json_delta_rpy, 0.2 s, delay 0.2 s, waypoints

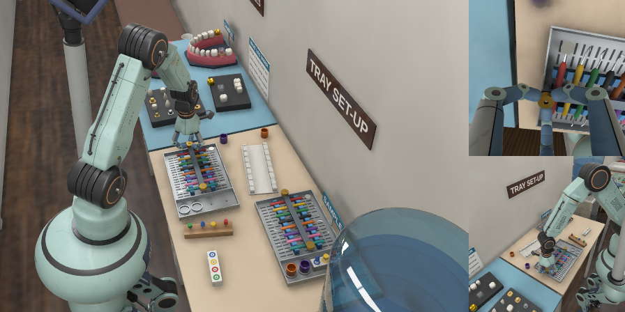R 234 376 38, 0 2 -100, -25 -97 -1, 18, tips 0 -17 131, 14 8 131, -15 9 131. Base. Camera 212 -934 1168, 10 73 -67, 99 -16 -2

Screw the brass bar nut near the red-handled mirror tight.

{"arm": {"position": {"x": -1.0, "y": 0.0, "z": 1.6}, "rotation": {"roll": 0.0, "pitch": -0.5, "yaw": 14.0}, "grip": 0.19, "thumb": {"thumb_x": 0.0, "thumb_y": -6.1, "thumb_z": 0.7}, "index": {"index_x": 5.3, "index_y": 2.4, "index_z": 0.7}, "middle": {"middle_x": -4.7, "middle_y": 2.4, "middle_z": 0.7}}, "base": {"forward": 0.0, "left": -0.1, "turn_left": 0.0}}
